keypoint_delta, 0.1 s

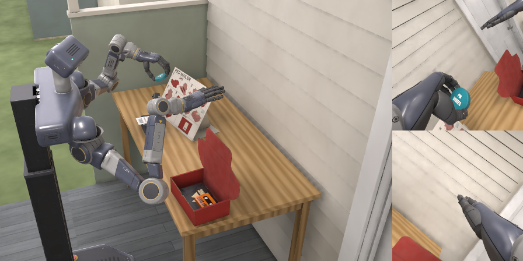R 41 824 1495, 54 76 36, 64 -65 42, 30, tips 55 104 74, 27 144 97, 4 154 102, -18 145 98, -39 121 87. L -164 821 1817, 42 91 -4, -90 42 10, 50, tips 15 -14 124, 21 -79 125, 3 -80 126, -13 -71 122, -27 -74 109. Base. Camera 2085, 0 52 85, 100 0 0

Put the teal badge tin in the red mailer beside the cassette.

R500500501t500500500i500500499m500500500r500500500l499502496 L500500501513493498485506501t502466491i499520496m501513497r500501500l500500500 B502470518
